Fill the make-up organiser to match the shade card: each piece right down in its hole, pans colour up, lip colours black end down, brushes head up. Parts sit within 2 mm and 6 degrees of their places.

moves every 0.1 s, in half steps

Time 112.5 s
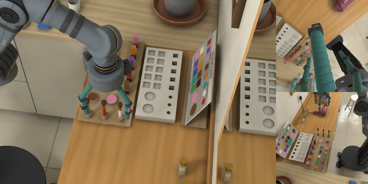C555 R480795445501600500487500401128e425703460

hold
B501500504
B503500515
B505500530
B507500544
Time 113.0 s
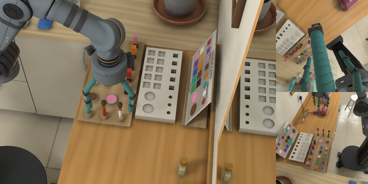C555 R483795454501600500493500400128e427703464

B509499555
B511499564
B512499569
B512498570
B511497569
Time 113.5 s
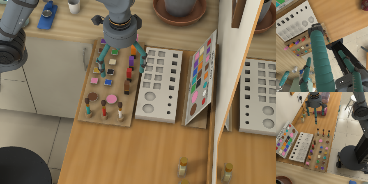C555 R489795489500600500518500402128e432703484

B510497564
B508497556
B506497546
B505498533
B503499518
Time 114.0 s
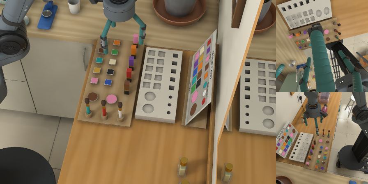C555 R487795513501600500535500407128e432703499

hold
hold
hold
hold
hold
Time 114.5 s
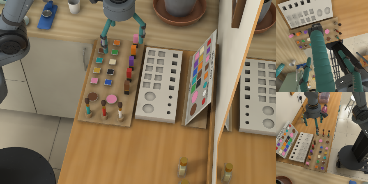C555 R487795513501600500536500407128e432703500

hold
R500508500e500510500
R500524500e500524500
R500536500e500536500
R500536500e500538500
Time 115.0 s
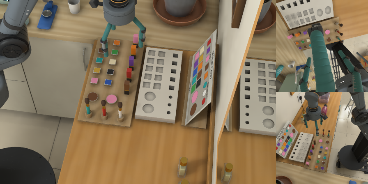C555 R487801513500600500536500407128e432708500

R500526500e500528500
R500512500e500512500
hold
R500500500
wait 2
R498500500500498500460
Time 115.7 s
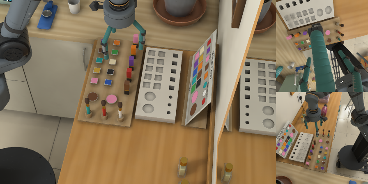C555 R487803513501600500536500407128e432712500

R498500500500494498460
R496500502503488494460
R494500503503480492460
R490500503503474490460
R490500505503470488460
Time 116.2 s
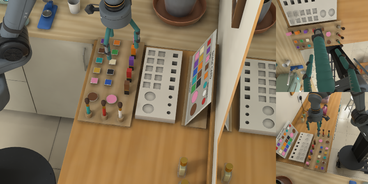C555 R485803513506600502549499413100e427709499

R490502505503470486460
R490504505503470486460
R493514507503468488460
R499528508501470488462
R505542510499470486500
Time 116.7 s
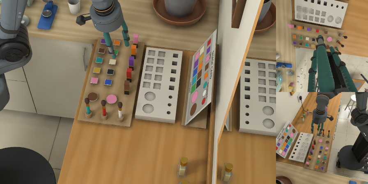C555 R484807515517598508572493431054e420707497

R505550512499470486500
R507558513499470486500
R511564513499472486500
R513568515499474486500
R513568515499476486500
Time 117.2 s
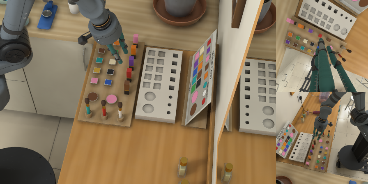C555 R486823519528595513586481453035e428709498

R515566511499484490500
R517562508498492496500
R517554508
R515544509
R511530507
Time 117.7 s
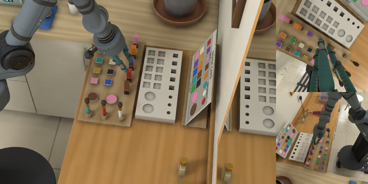C555 R491840522531594514589476461035e443718500

R506518504
R502508504
hold
hold
R504506500
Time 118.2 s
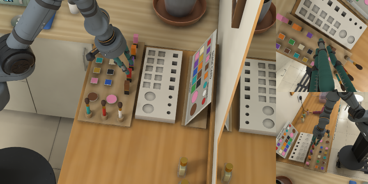C555 R491842522531594514589477461035e445720500

R508516503
R510524505
R512526505
R506520503
R504510500500500498483
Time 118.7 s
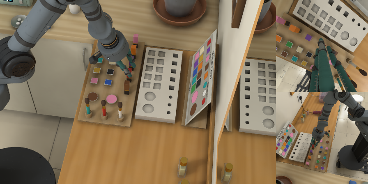C555 R493847523531594514589477461035e450725501

R502504500
hold
hold
hold
R500500500
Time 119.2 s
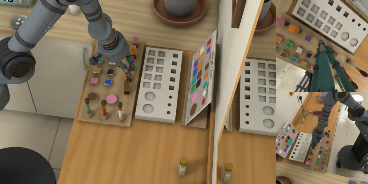C555 R494848523531594514589476461024e450725501

R500500502500500500492
hold
hold
hold
R506488503
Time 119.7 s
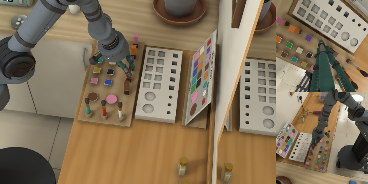C555 R494848523531594514589476461023e450725501

R513476507502500500500
R532470521
R551468532502500498500
R567480544500502496500
R578492549501502494500
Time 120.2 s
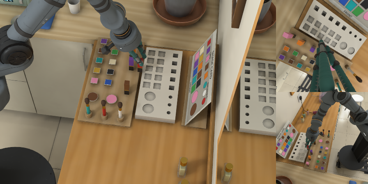C555 R507841532532593516589476460023e450724506

R586498552501500494500
R590500554503500492500
R590500554505500492500
R588500556505500492500
R582500553
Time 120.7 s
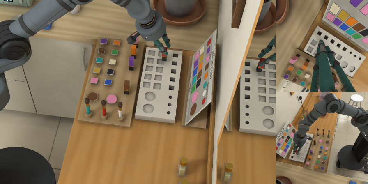C555 R531841546536592517588474459023e458738515

R572500548503500494500
R549502534503500494500
R529502518
R513502509502500496500
R504504504
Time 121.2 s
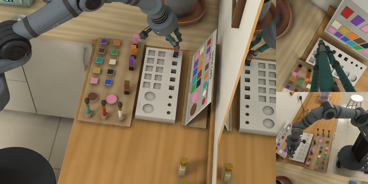C555 R540841552538591518587472459023e463748518

R500506502
R500504500
hold
hold
hold
hold
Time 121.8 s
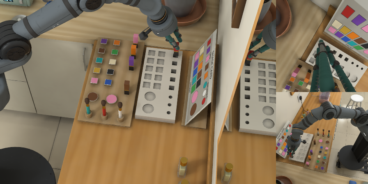C555 R540842552538590518587472459023e463749518

R500504498502498502500
R500506498
R498508496502498502500
R494506496
R492506495
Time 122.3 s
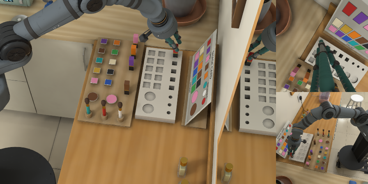C555 R539844551537591520588473460023e464749517

R498506500498500502500
R502510502496500504500
R504512504496500506500
R504510504496500504500
R504510502498500504500
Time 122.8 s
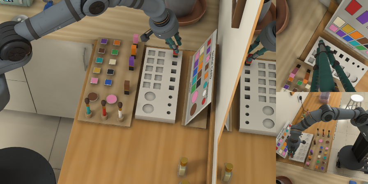C555 R540846551534593517588475461023e465754518

R504510502498500504500
R504510500498500504500
R504510502498500504500
R502508500
hold
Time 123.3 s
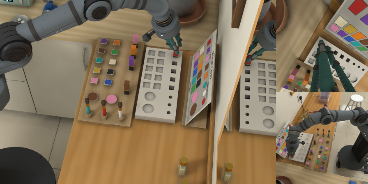C555 R541848552530594515589478461023e467760519

R500502500
hold
R500502500498500500510
R500502500498500500508
hold
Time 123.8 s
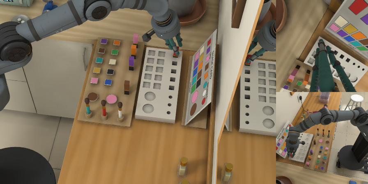C555 R540849552530594515589477461031e467760519

hold
hold
R498490500
R494478497500500500504
R481468492
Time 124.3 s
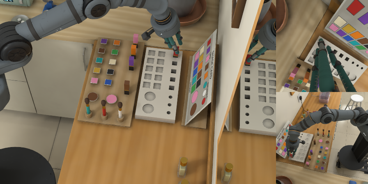C555 R540846551531594515589477461035e466757519

R467464487
R445474481500500502500
R424488477498500504500
R410496474496500506500
R402500470496502506500
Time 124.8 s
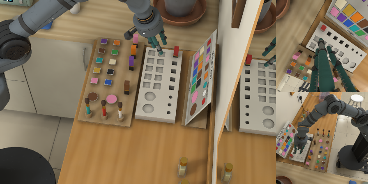C555 R521841546529595513590478461035e457738517

R398502469496502506500
R398500469496502506500
R406500472497502508500
R420502475
R445504481497500506500
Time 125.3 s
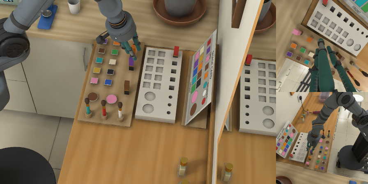C555 R497841538527596512590480460035e445724516

R471504491
R488506497
R496508500498500502500
hold
R502502500
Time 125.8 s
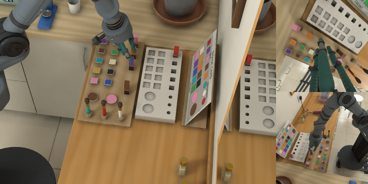C555 R494842537525596510590481461035e444723516

R502502500
hold
hold
R502506500
R504514500500502500500
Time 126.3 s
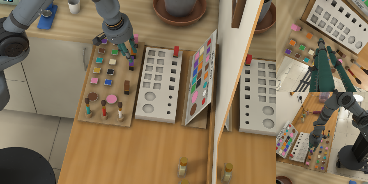C555 R495843537525596510590481461035e444724516

R508522503
R508524503
R506520503
R502512500
R500504500
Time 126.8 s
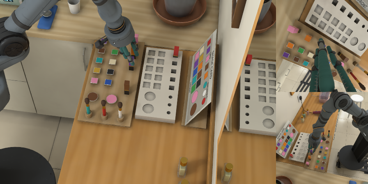C555 R496848538525596510590481460035e448728518

hold
R500500500500500500482
hold
R500502500
hold
hold
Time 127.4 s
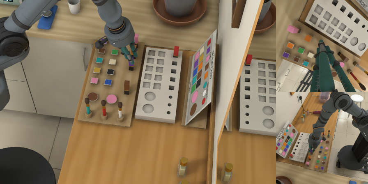C555 R496848538525596510590481460024e448728518

hold
R500500500500500500493
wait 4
R506490501
R516476501
R540468503502500498500
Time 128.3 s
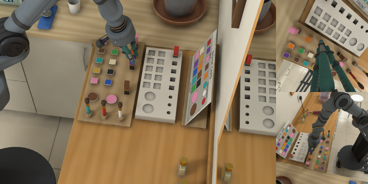C555 R498846538525596510590481460023e447727517

R566466506502500496500
R588478507504500496500
R599492511504500494500
R603500511505498492500
R602500509505500492500
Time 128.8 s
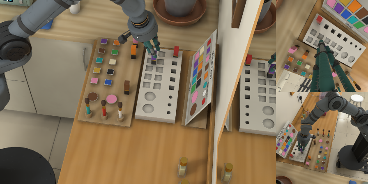C555 R518841540528595512589479460023e457735514

R594500508505500492500
R580500507504500494500
R554502507504500494500
R530502503
R512502501
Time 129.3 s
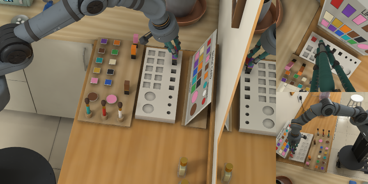C555 R539841542532594515588477459023e465747512

R502504500
R500504500
R500504500
hold
hold
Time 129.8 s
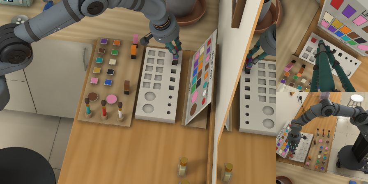C555 R539842542532593515588477459023e465748512

hold
R498502500
R498504500500504502500
R498506498
R496508496
R495508494
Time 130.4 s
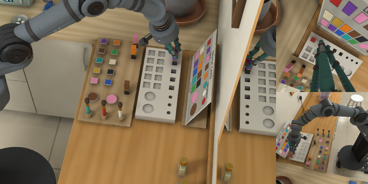C555 R538844541531594515588477457023e465748512

R496506498498500502500
R502508502498500504500
R504510504496500504500
R506510503496500504500
R504510502498500504500
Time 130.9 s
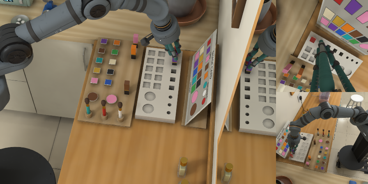C555 R539846541528595512588479458023e467752514

R504510502498500504500
R504510502498500504500
R504510502496500504500
R502508502
R502504500
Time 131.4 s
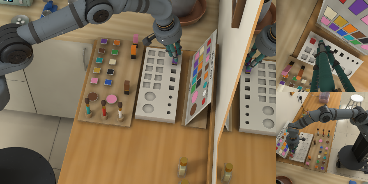C555 R539848542525596509589481459023e468759515

R500502500500500500500
hold
hold
R500502500500500500510
R500502500500500500508
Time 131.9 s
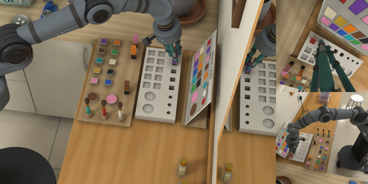C555 R539849542525596509589481459027e469759515

hold
hold
R500494500
R496484498
R488474501500500502504
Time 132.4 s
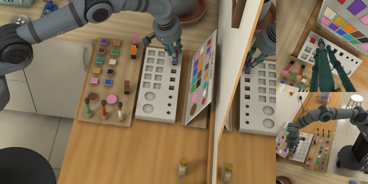C555 R539846542525596509589481459031e468758515

R475466508
R458470521
R439482535498500502500
R423494550498498504500
R419500555498498504500
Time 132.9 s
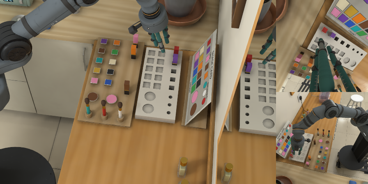C555 R524841551523597509590482459035e460744520

R415500557498500504500
R415498557498500504500
R417500555498498504500
R426500548496498504500
R443500537
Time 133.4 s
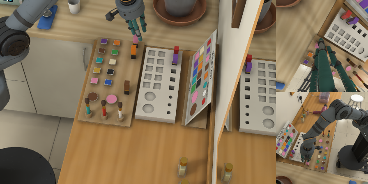C555 R502841565521597507590483461035e448736531

R466502523
R485504511500500502500
R496506502
R502506500
R502504500
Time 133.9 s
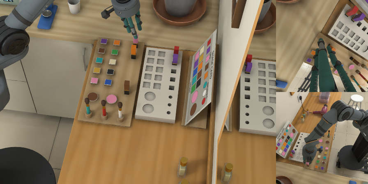C555 R499842568520598507590484461035e446736534

hold
hold
R504514500500498500500
R506526503
R506526503
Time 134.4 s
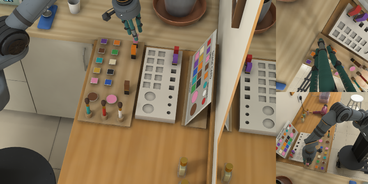C555 R500846568520598507591484461035e447738535

R504518502
R500510500
hold
R500500500
R500500500500500500482
hold
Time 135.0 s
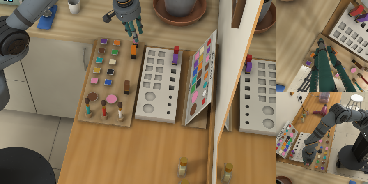C555 R500848568520598507591484461033e448740535

R502502500
hold
hold
hold
R500500500500500500493
R500500500500500500504
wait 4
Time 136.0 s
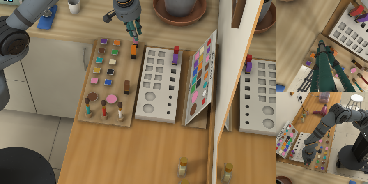C555 R500848568520598507591484461023e448740535

R504490496
R511478489
R527468470502500498500
R542466451
R554476434502500498500
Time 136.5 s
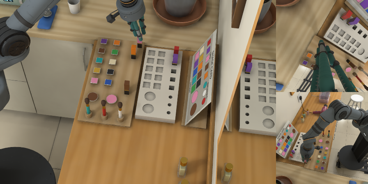C555 R506842562521597508591483461023e450736529

R559490425502500496500
R563498421504500496500
R563500421504500496500
R569500426503500494500
R574502436503500494500
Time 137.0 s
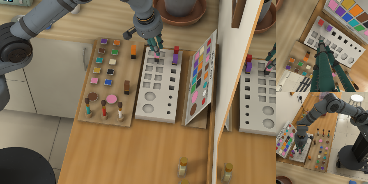C555 R523841541525596510590481461023e459738514

R573500450502500496500
R566500461502500496500
R546502478
R525502492
R510504499
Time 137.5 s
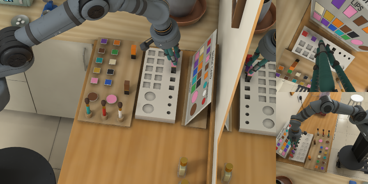C555 R538841532526596512590480461023e467746507

R502504500500500498500
R500504500
hold
R500502500
hold
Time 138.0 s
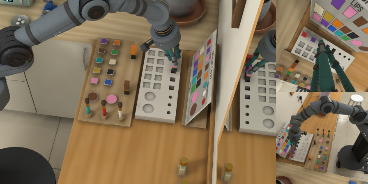C555 R538842532527595512590479461023e467747507

hold
hold
R498502500
R498504500498500502500
R498506498
R494508497
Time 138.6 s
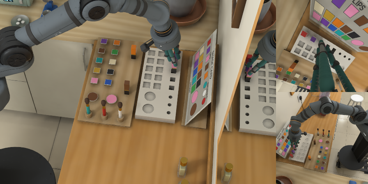C555 R537843531526596511590480461023e467747507

R492506495
R496506498498500502500
R502508500498500504500
R504510502496500504500
R504510502496500504500
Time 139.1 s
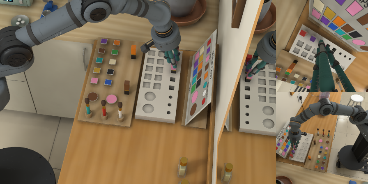C555 R537845531524597509590481461023e468750508

R504510504498500504500
R504510502498500504500
R506510503498500504500
R504512502498500504500
R502510502498500504500
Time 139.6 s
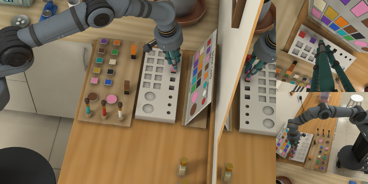C555 R538848532520598506591484462023e470757509

hold
hold
R502502500500500500510
R502502500500500500508
hold
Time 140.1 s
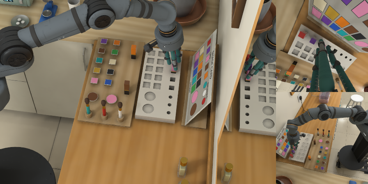C555 R538849532519598506591484462031e471759510

hold
hold
R498490500
R494478497500500500504
R481470490
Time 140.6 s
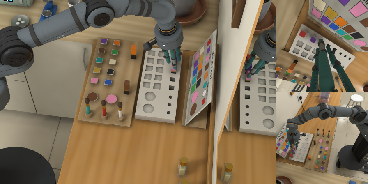C555 R537845532520598506591484462033e470757509

R463470483
R440478471500500502500
R421490461498500504500e461420489
R410498452e457426486
R402502453497500506500
